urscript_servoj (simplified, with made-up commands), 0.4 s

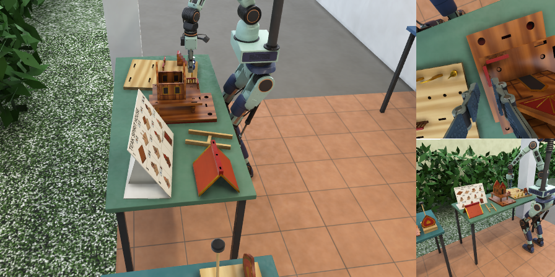R joints -10 23 26 119 -15 41 -131, 381 218 945, 0 0 -100, 7 100 0, 26. Torso joints 374. Base. Camera 590 1979 1903, -14 -76 -63, -99 15 4
servoj([-0.1681, 0.4037, 0.4514, 2.0766, -0.2651, 0.7140, -2.2856])
rq_move(207)
set_torso([0.374])
set_base([0.000, 0.000, 0.0000])

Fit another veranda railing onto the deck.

servoj([-0.0088, 0.2867, 0.3749, 2.0447, -0.1409, 0.8382, -2.1970])
